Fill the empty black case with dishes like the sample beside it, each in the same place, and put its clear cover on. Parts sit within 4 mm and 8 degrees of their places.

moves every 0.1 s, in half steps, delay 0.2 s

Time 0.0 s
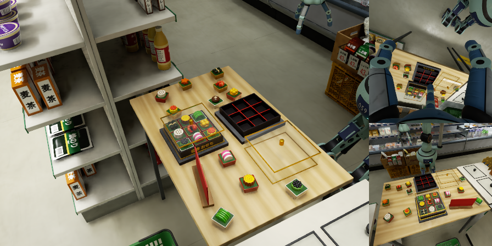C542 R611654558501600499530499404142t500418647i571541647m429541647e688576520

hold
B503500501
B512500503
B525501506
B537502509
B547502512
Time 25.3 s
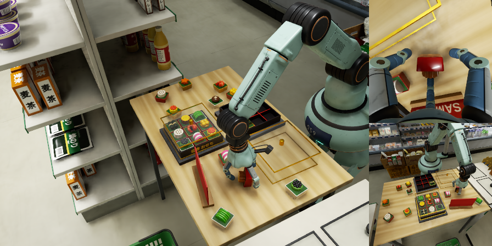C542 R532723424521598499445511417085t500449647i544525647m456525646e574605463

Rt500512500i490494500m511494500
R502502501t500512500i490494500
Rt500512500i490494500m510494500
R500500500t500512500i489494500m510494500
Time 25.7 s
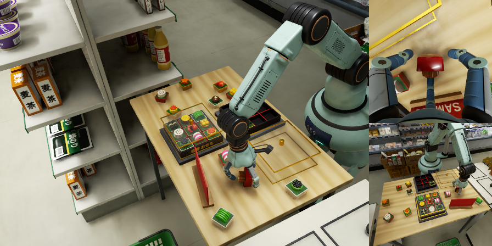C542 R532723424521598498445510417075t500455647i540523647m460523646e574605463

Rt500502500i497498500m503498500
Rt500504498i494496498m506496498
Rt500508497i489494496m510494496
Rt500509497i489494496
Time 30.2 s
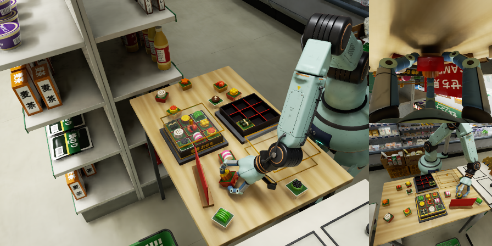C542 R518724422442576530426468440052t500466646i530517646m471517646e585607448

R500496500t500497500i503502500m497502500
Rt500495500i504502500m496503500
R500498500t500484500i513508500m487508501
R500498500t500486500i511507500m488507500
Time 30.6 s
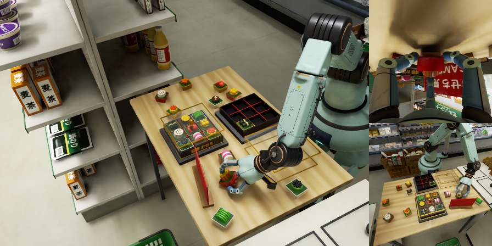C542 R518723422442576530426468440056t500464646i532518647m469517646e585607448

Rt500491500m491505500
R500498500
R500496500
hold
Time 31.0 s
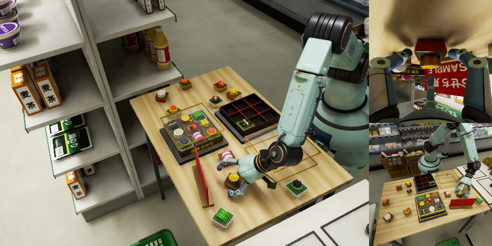C542 R518723422442576530426468440083t500450647i543525647m458525647e585606448

R500498500
R502494501498500499500
R503486499498500496500
R506476499494500487500
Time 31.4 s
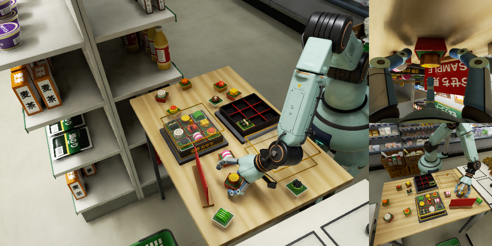C542 R518722422442576530426468440085t500449647i544525647m456525646e585606449

R507468497491502480500
R507464497487502475500
R508464495484500469500
R507464497480500464500
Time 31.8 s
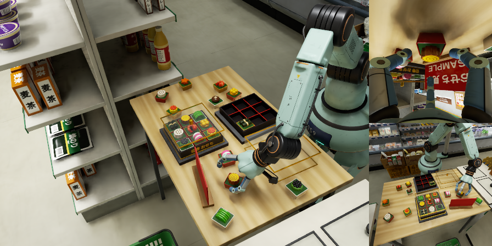C542 R519717422449582527424472442085t500449647i544525647m456525646e587602453

R507466497479500461500
R505474496484498469500
R505482496488498478500
R503492499493500489500
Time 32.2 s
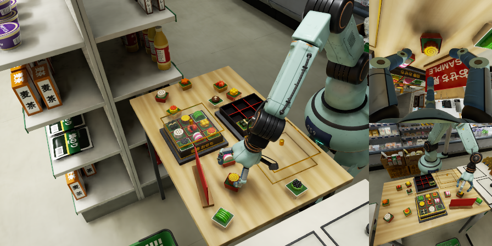C542 R522710421471595516418484446085t500449647i544525647m456525646e587597461

hold
hold
hold
hold
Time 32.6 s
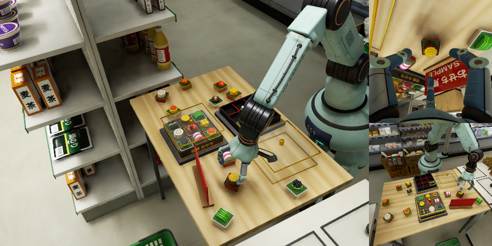C542 R522708420481598509417489446085t500449647i544525647m456525646e586596463

hold
R502502501
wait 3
R497504501497506493500t500512500i490494500m510494500
R493510503493510489500
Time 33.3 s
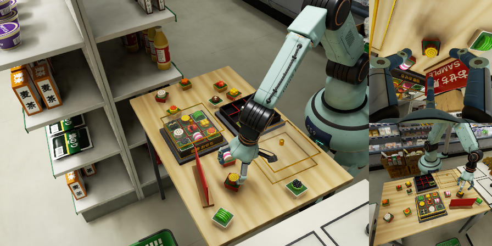C542 R522708420481598510417489446085t500449647i544525647m456525646e586596463

R490520505489514484500t500511500i490494500m510494500
R488524504486518482500t500504499i495497499m505497499
R491522504487518483500t500502500i497498500m502499500
R496516502492514486500t500504499i496498499m504498499
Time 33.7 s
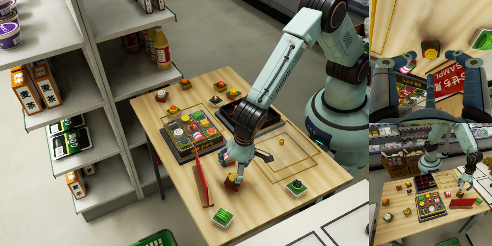C542 R522710420489599506412493452064t500461647i535520647m465520647e583598463

R499508502496508491500t500499500i500500501m500500501
Rt500499500
R500500500
hold
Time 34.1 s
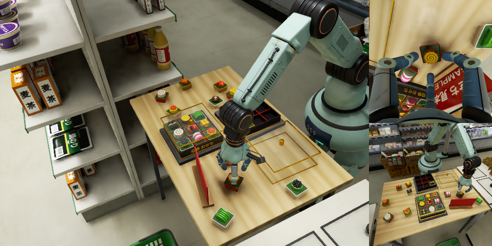C542 R521714421500600500408500462056t500464646i531518646m469518646e579601464

hold
hold
R500512500t500501500i497498499m503498499
R498524499t500505499i492496498m508496498
R498528499t500501500i498499499m502499499
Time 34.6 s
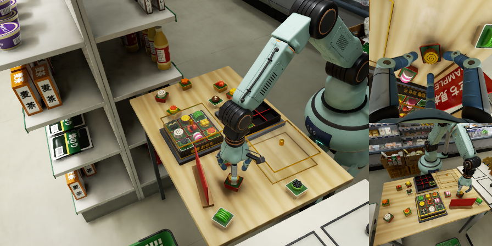C542 R521714421500600500408500462059t500462646i533519647m467519647e578601464

R500528500t500504500i495497499m505497499
R500520500t500500501i499499500m501499500
R500512500t500504499i495497499m505497499
R500506500t500500501i502501501m497501501
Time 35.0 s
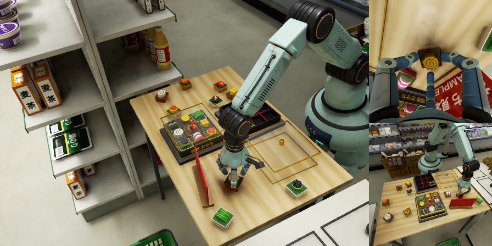C542 R521720421500600500408501462049t500466646i527516646m473516646e577604462

Ri503502501m497502501
Rt500499501
hold
hold
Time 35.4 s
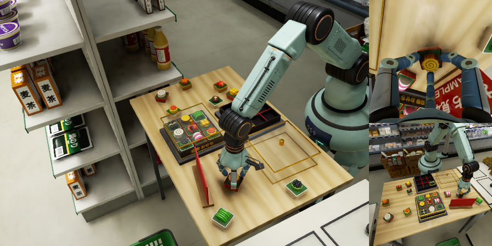C542 R521721421500600500408500462049t500467647i527516646m472516646e576605462

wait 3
R499500497
hold
R500500500
hold
Rt500513499i490494500m510494500
R500504500
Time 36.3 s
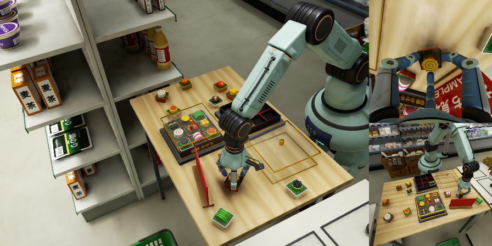C542 R520721420500600500408500462051t500466647i529517646m471517646e576605462

R500506500t500508500i490494500m510494500
Rt500501499i498499499m502499499
Rt500504498i494497497m506497497
Rt500508497i490494495m510494495
Rt500509497i488493495m512493495
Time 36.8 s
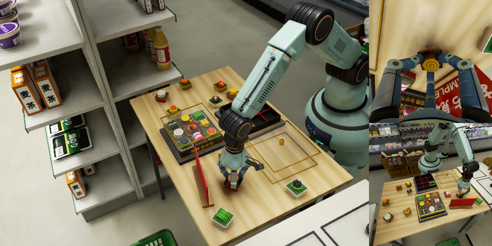C542 R520721420500600500408500462036t500475647i523513648m477513648e576605462

hold
R500498500
R500490500
R501474503
R503456511500502500500
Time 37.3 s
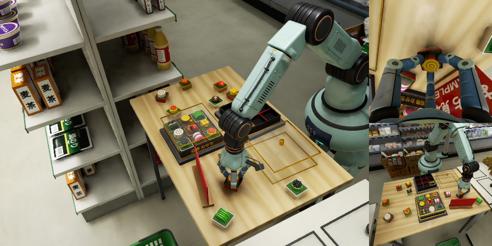C542 R520721420500600500408500462035t500476646i523513646m477513646e576605462

R505446527500510500500
R508444547500520500500
R510452563500532500500
R512460571500544500500
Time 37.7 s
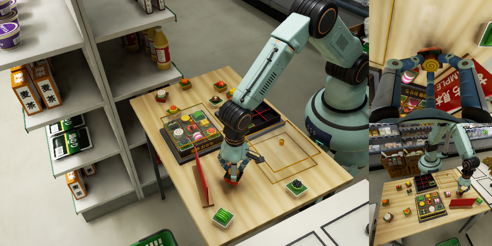C542 R521713423500600500406500465035t500476646i523513646m477513646e579600465

R513468577500558500500
R514474580500566500500
R515478582500572500500
R514484580500572500500
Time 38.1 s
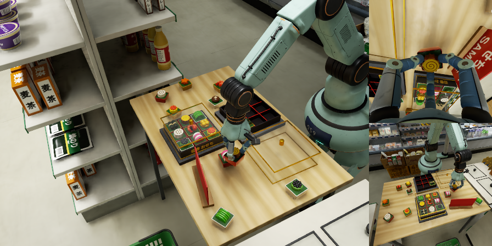C542 R523704438500600500400500496035t500476646i523513646m477513646e586592474

R514486580501572498500
R513488581501572498500
R515492582500572500500
R515494582500572500500
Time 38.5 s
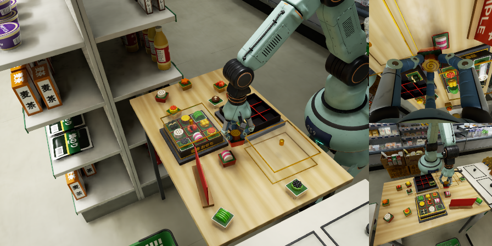C542 R526700456500600500412500548035t500476646i523513646m477513646e592586482

R513494584500574500500
R515496582501572498500
R515500582501570498500
R513502581500568500500
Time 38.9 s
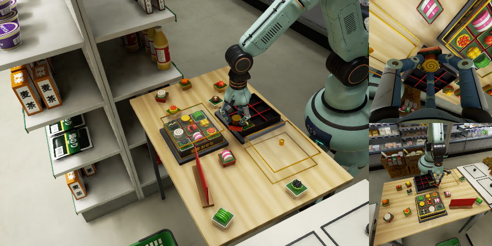C542 R529699474500600499451500587035t500476646i523513646m477513646e597583488

R513506577502560501500
R512510567503550499500
R508514547501538498500
R502516523500524500500
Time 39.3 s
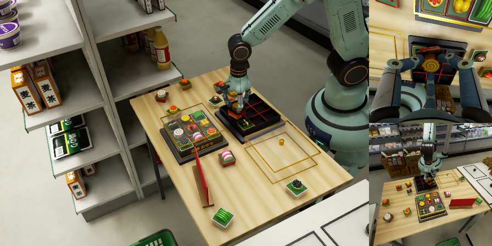C542 R532699491500600499499501600035t500476646i523513646m477513646e600581492

R501514506502512501500
hold
R500502500
hold
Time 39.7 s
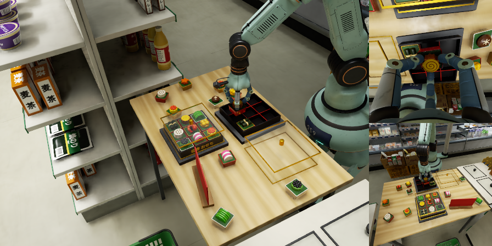C542 R533702497500600499519501598035t500476646i523513646m477513646e599581493

hold
R500514500500502500500
R501530498500504500500
R501540498500504500500
R500542500500504500500
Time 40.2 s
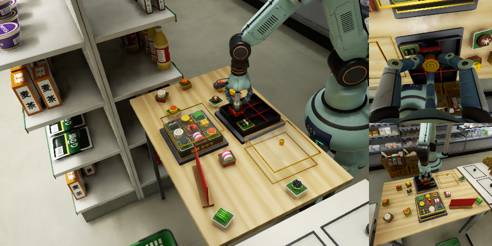C542 R533704498500600500520500598035t500476646i523513646m477513646e598582493

R502538501
R500530500
R500520500
R500512500
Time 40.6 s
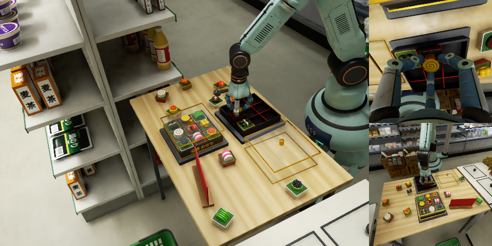C542 R533712497500600500523500597035t500476646i523513646m477513646e592584493

R500504500
hold
hold
Rt500504498i494497498m505496498
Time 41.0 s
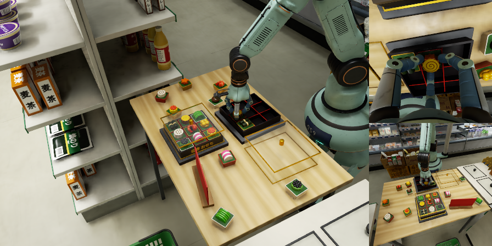C542 R533715497500600500523500597035t500476646i523513647m477513646e590585493

R500500500t500499500i499500500m501500500
R500496500t500498500i502501500m498501500
R500488500t500496500i504502500m496502500
R500476500t500492500i507504500m493504500
R499464497i505503500m495503500
R496442481
R492422460
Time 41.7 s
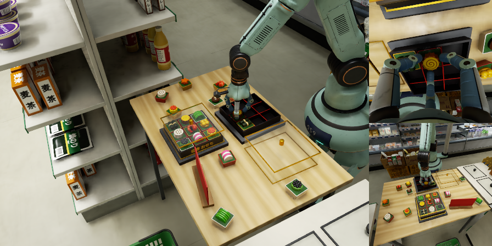C542 R533712497500600500523500597044t500471647i527515647m473515647e592584493

R486424435
R480434415
R476450402498498499500
R475458397
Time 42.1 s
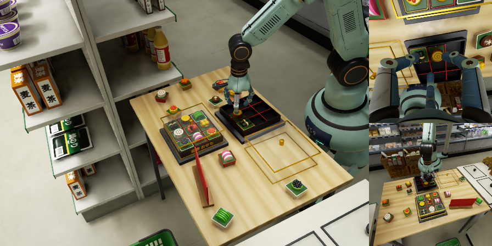C542 R532698489499600501523500597052t500466647i530517647m470517647e601581492

R476468395498498499500
R474474391
R474482391500498500500
R473486389
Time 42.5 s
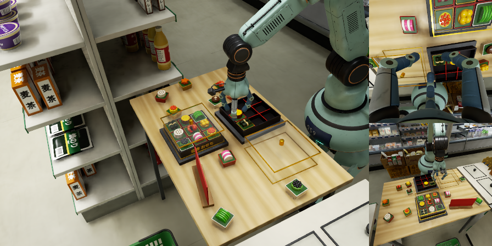C542 R527688467500600501521499598052t500466647i530517647m470517647e600582488

R473492389497498501500
R475496390497496501500
R474502391
R473506389
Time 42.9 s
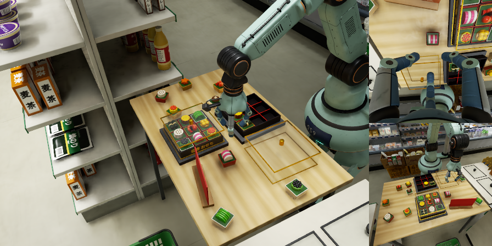C542 R521685443500600501520499598052t500466647i530517647m470517647e592587479

R475514390497498501500
R475520390
R474528394498498499500
R475536397
